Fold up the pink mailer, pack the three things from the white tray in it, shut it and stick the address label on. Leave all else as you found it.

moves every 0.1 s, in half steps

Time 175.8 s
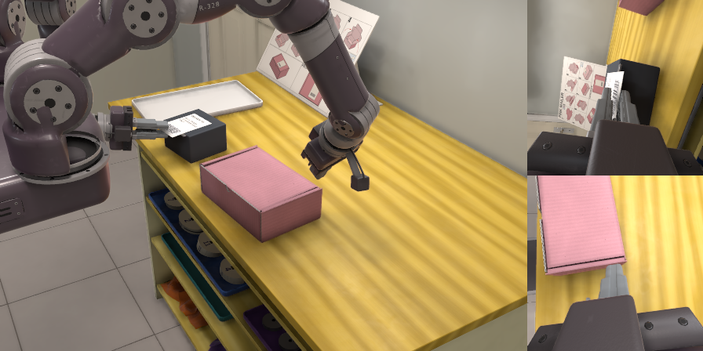C531 R522653509482580557582479554000e495550463 L439666586595516525487598489012e385589581

L499498497500500500497
hold
L498498499500500500497
hold
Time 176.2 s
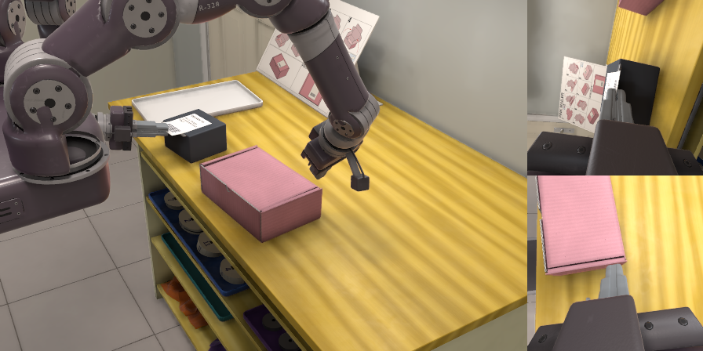C531 R522653509482580557582479554000e495549463 L439666586595516525486598489001e385589581

L498498499500500500497
hold
L498500499
L493490496
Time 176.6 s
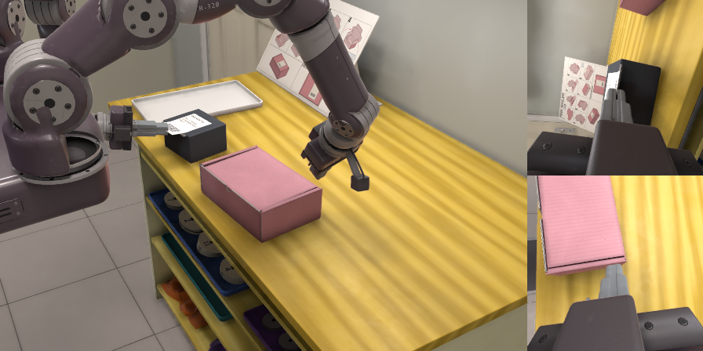C531 R522653509482580558582479554000e495550463 L439665586596515525487599489000e384589581

L488478492
L481458486
L477444480
L484442472
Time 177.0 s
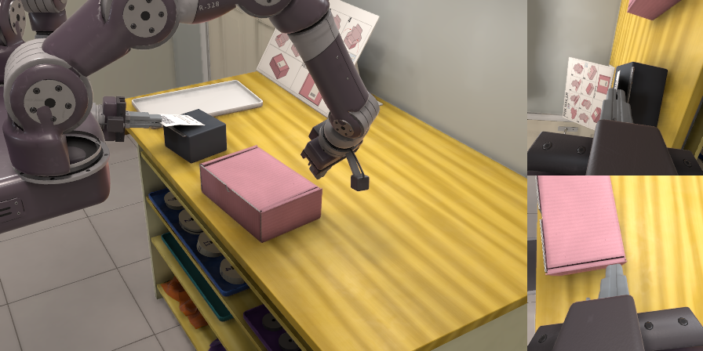C531 R522652509482580557582479554000e495549463 L435657583595516525486598489000e380580580

L498446461
L527462448497502503500
L555480434494504506500
L572492426493504508500
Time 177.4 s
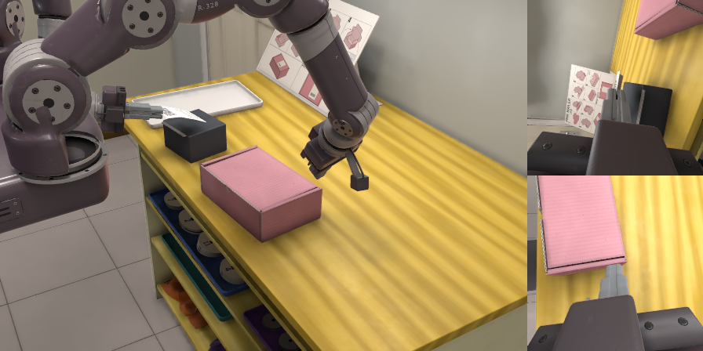C531 R522652509482580557582479554000e495550463 L441649572595520524483598486000e390572577

L577496424493502508500
L577498422494502506500e644490416
Re500500500 L576498421494504506500e635486398
L576498421495504509500
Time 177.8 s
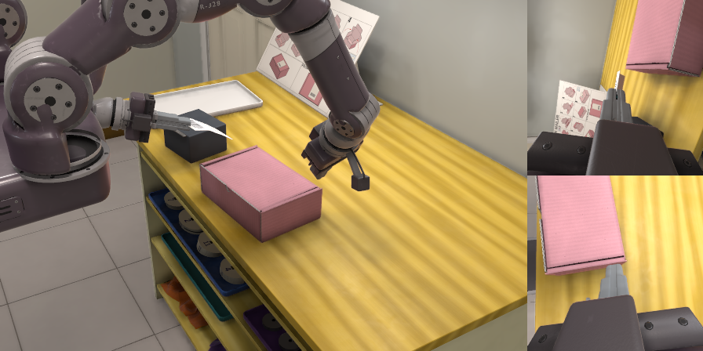C531 R522653509482580557582479554000e495549463 L459649556594527521476595482000e420569559

L577496422495502509500
L577496422494502506500
L576496421493504508500
L575496423493504508500
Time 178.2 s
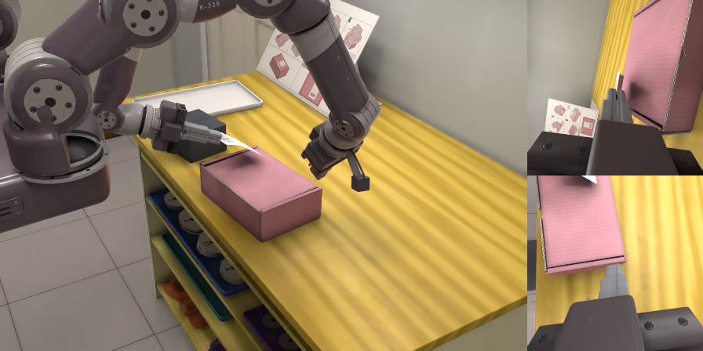C531 R522653509482580558582479554000e495549463 L476649539592534517470593478000e435562531

L574496425493502508500
L564498437493502508500
L547498450496502507500
L523498474
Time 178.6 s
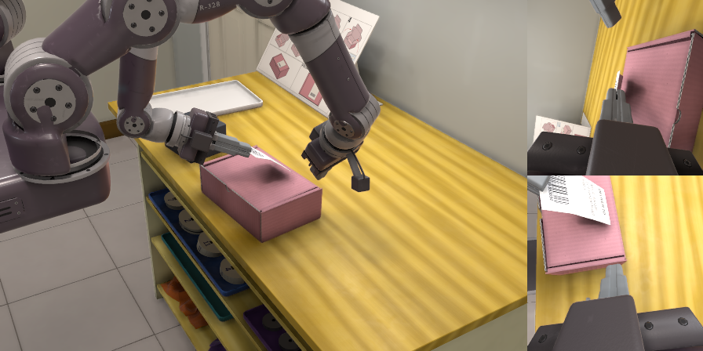C531 R522653509482580558582479554000e495549463 L491649525591540514464590475000e438557516

L504496493
L497498501
hold
hold
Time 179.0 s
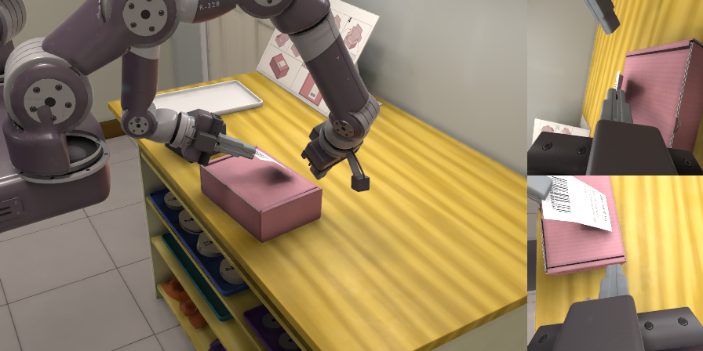C531 R522653509482580558582479554000e495549463 L492649524590540514464590475000e438556515

R498498499
hold
L495498503
hold
hold
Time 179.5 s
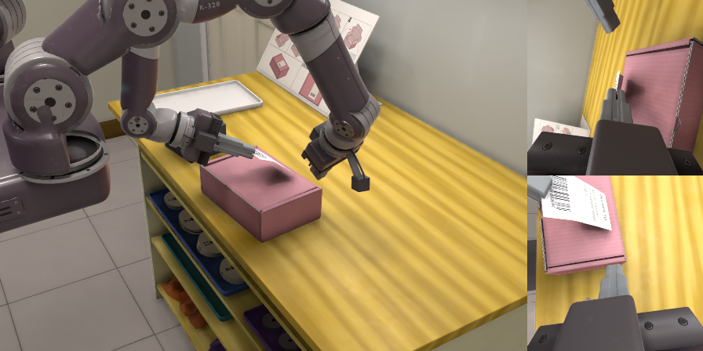C531 R522653509482580558582479554000e495549463 L491649525590540514464590475000e438556516

hold
R485502520 L496510499
R474504542 L493522496
R464508560500498500500 L487532494
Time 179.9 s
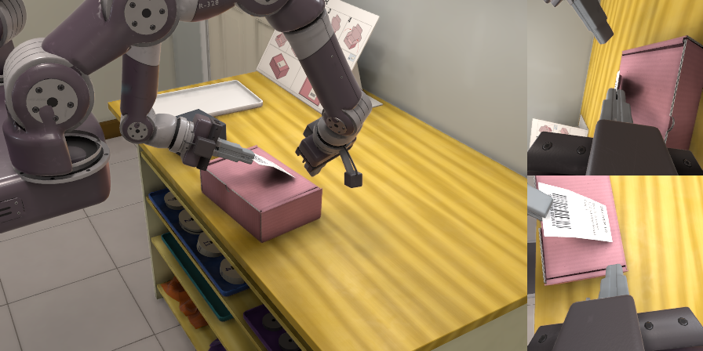C531 R519654515482580558581479554000e494550466 L491652524590540514464590475000e439559515

R458510573 L485540493
R454510578500498500500 L487542494
R455510576501498498500 L487540494500502500500
R457514568501498498500 L487534494
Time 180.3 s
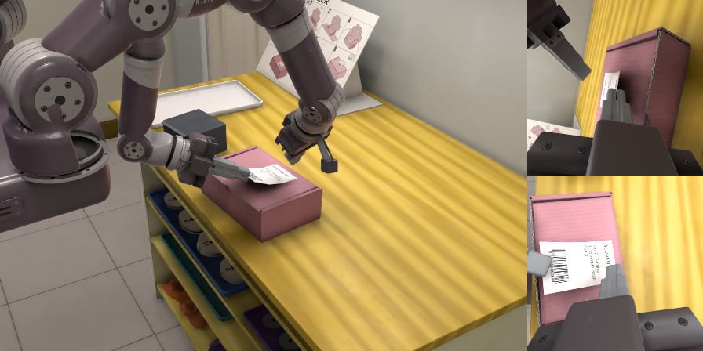C531 R510657532481580557580479556000e489552477 L488661522591540513464590475000e440569513

R465520558 L487526494
R479532533 L492514498
R491540514
R495540503
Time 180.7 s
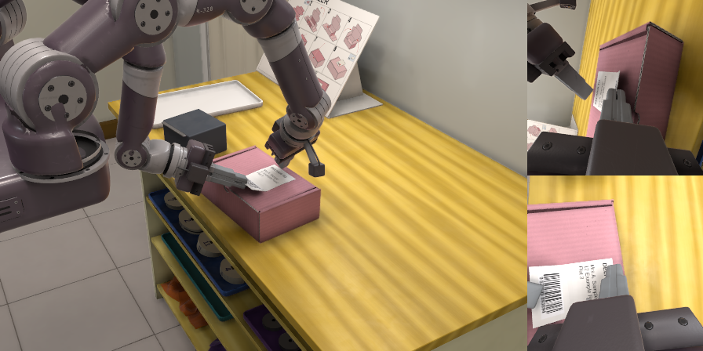C531 R506664538481580557580479556000e487558483 L487664522591540513464590475000e440573513

R498530499 L498498499500500500514
R499518497 L498496499
L498496499
L490496499
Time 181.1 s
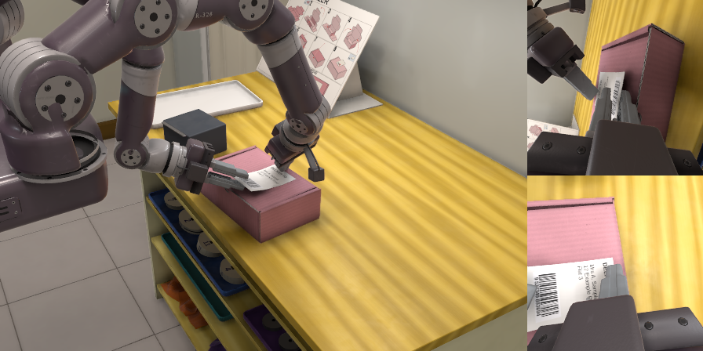C531 R506665538481579558580478556000e487561484 L487663522591540513464590475014e440572513

L479490502497500503500
L455480517493500510500
L432472537488500517500
L427466558485500520500
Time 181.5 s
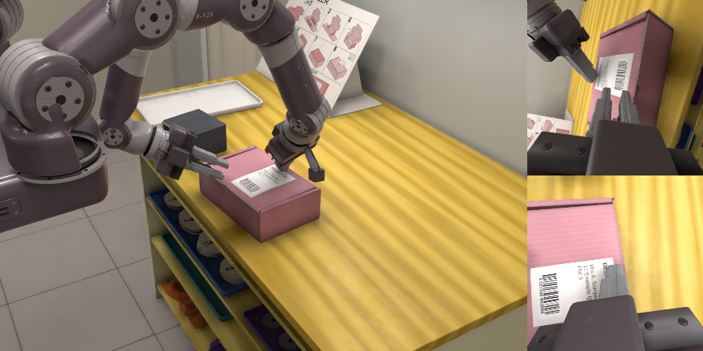C531 R506665538481579558580478556000e487561484 L475658527587549510456584469014e438565518

L433462571488500519536
L445466566489500515500
L458474552492500512500
L476484528496500507500
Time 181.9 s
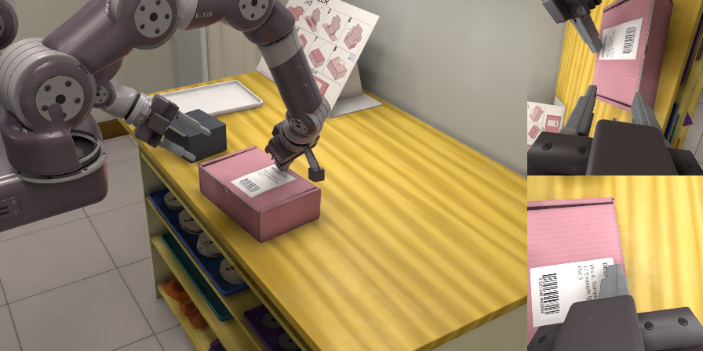C531 R506665538481579558580478556000e488561483 L464652539581558507447577463050e431552539

hold
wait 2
L502500501
hold
hold
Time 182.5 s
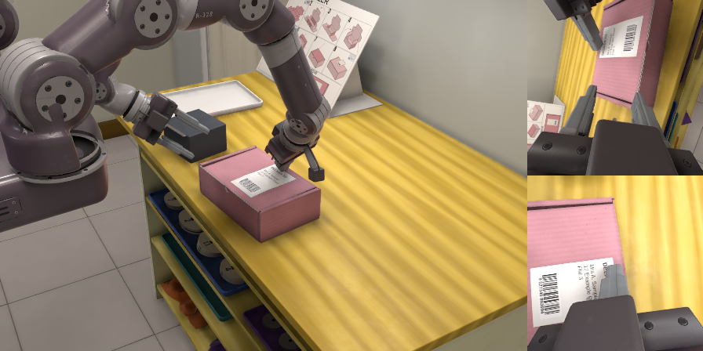C531 R506665538481579558580478556000e488561484 L463652540581559506447577463050e430550541

hold
L502500501
L504500501
L506500500
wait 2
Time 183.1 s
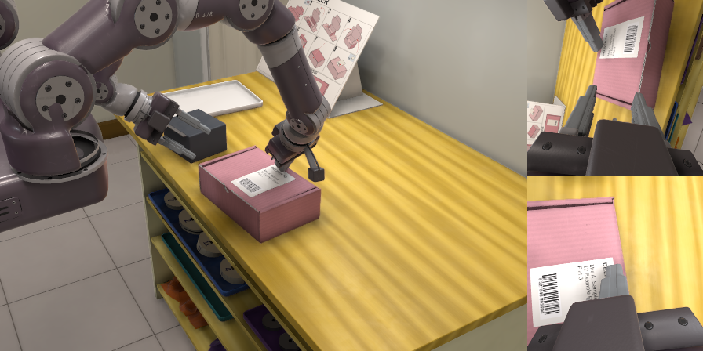C531 R506665538481579558580478556000e488561484 L464652540581559506447577463050e430550541

hold
R498500499
R495486496
R480486485498498499500
R464496474
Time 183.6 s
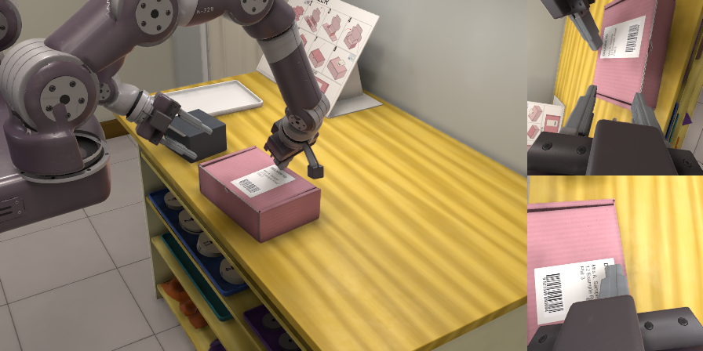C531 R504664537481580557580479556000e486558483 L465652540581559506447576463050e430550541

R471512480500500500500
R488524492
R499520497
R499514497
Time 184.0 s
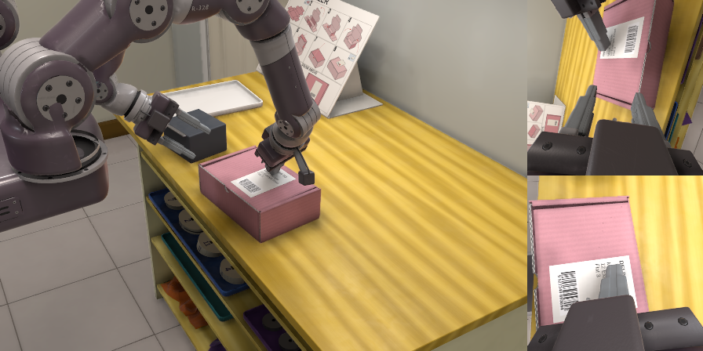C531 R501665535481580557580478556000e486558483 L464651540581559506447577463050e430550541

R499500497
R496486494 L500500500
R481484486
R466494476
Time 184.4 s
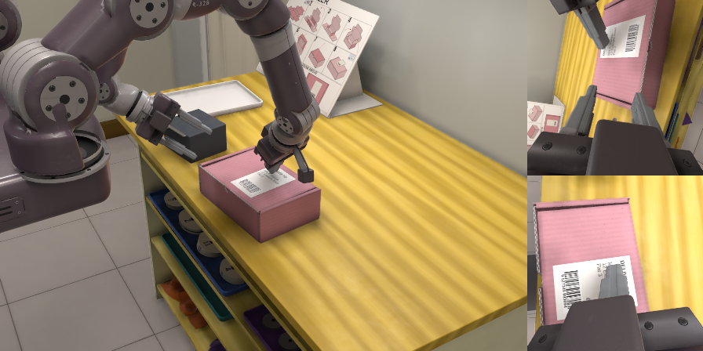C531 R500664533481580557580479556000e485555482 L465652540581559506447576463050e430550541

R472514483
R490526493
R499520497
R501514498
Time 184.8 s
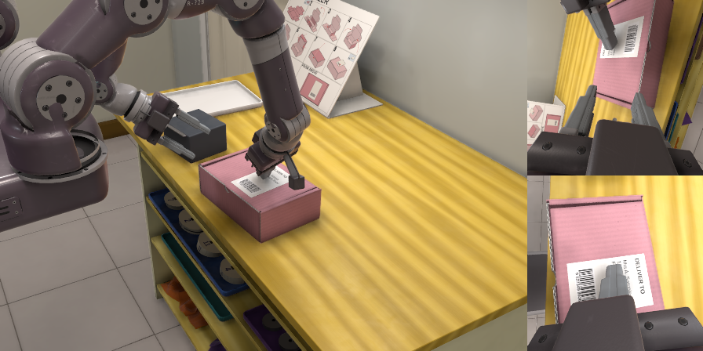C531 R496666531481580557580478556000e485556482 L464652540581559506447577463050e430550541

R499500497
R497484497
R481484488
R466494476
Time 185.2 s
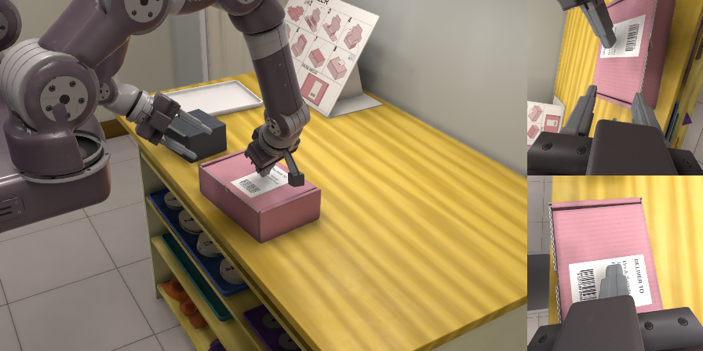C531 R495664530481580557580479556000e484553481 L465652540581559506447576463050e430550541

R473514481
R490526493
R500522500
R499514497
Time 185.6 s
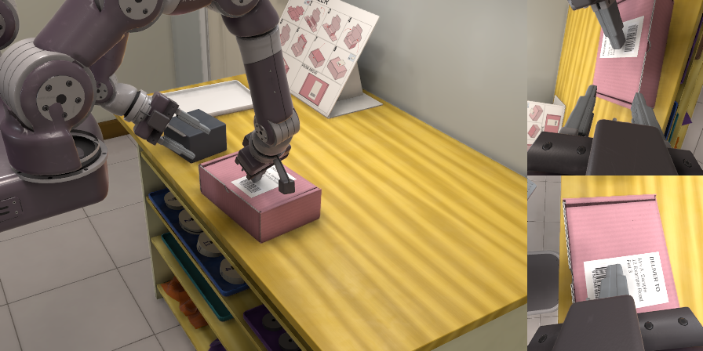C531 R491666528481580557580478556000e484555481 L464652540581559506447577463050e430550541

R499498497
R495484496
R481482488
R466494474
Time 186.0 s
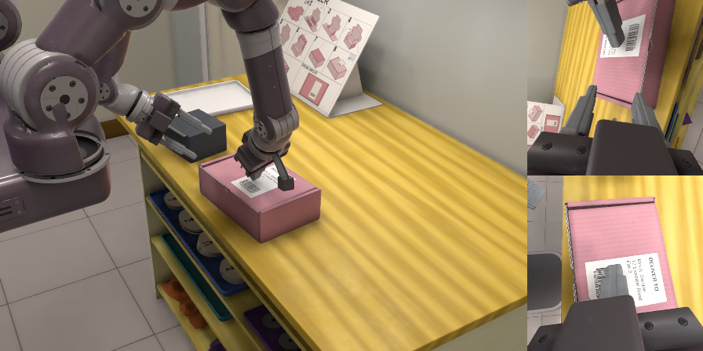C531 R490664527481580557580479556000e482552480 L465652540581559506447576463050e430550541

R474514481
R491528495
R498522499
R499512497
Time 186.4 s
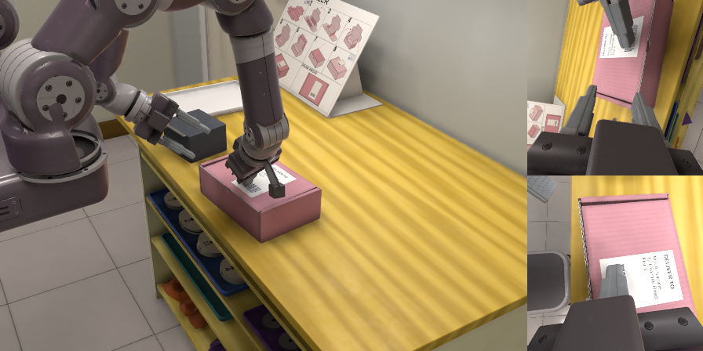C531 R487666525481580558580478556000e482554480 L464652540581559506447577463050e430550541

R499492496
R504470489497500501540
R517454472500500500540
R528452450500500500540
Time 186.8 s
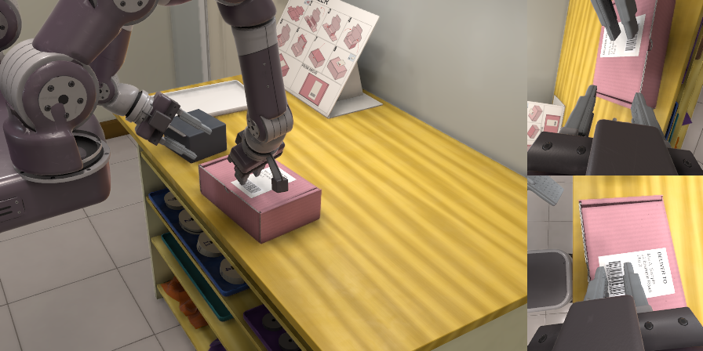C531 R489661522481580557580479556039e482548477 L465652540581559506447576463050e430550541

R538456434
R543462430
R540470439
R530478453
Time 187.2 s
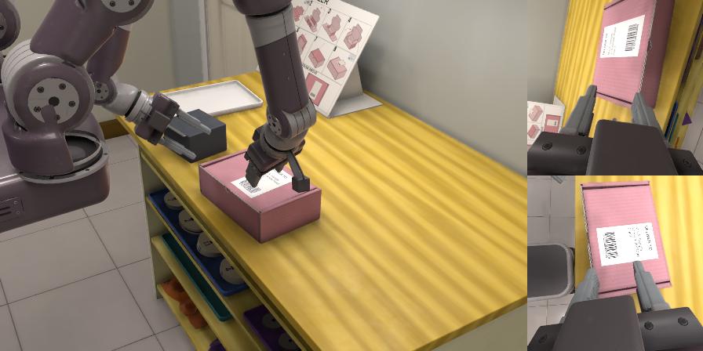C531 R496653509481580557580479556049e486541465 L464652540581559506447577463050e430550541

R515488473
hold
hold
hold
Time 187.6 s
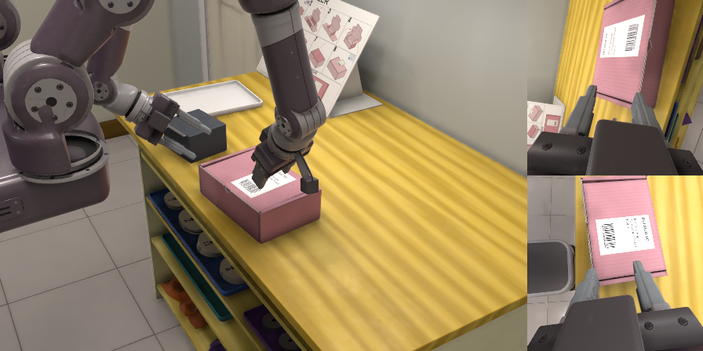C531 R500651505481580557580479556049e487540463 L464652540581559506447577463050e430550541

hold
hold
L496498499
hold
L496498499
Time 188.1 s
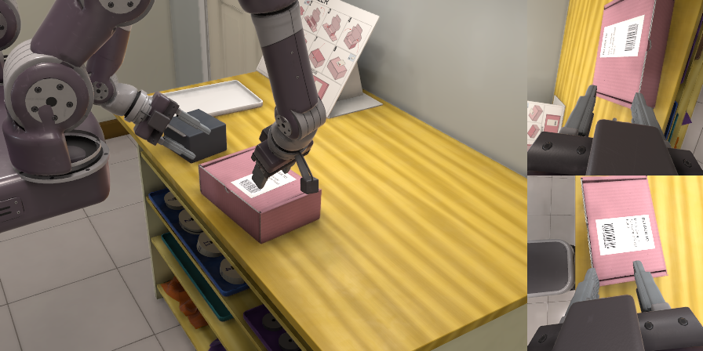C531 R499651505481580557580479556049e487540463 L464652540581559506447577463050e430550541

hold
hold
hold
hold
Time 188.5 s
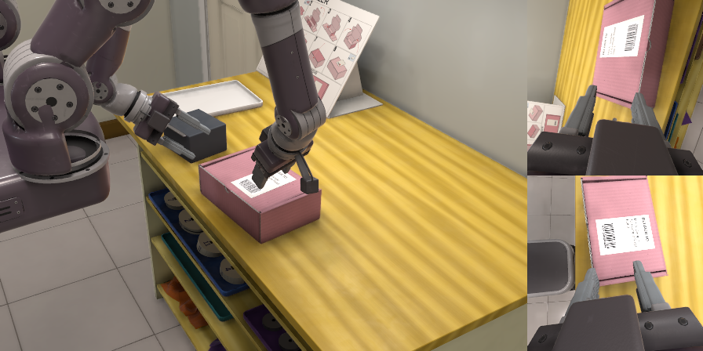C531 R499651505481580557580479556049e487540463 L464652540581559506447577463050e430550541

hold
hold
hold
hold
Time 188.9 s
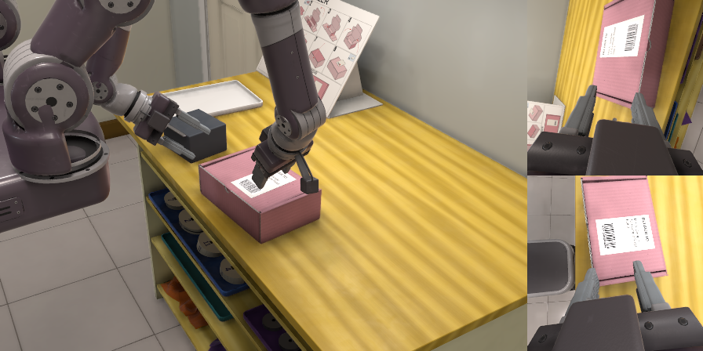C531 R499651505481580557580479556049e487540463 L464652540581559506447577463050e430550541

done
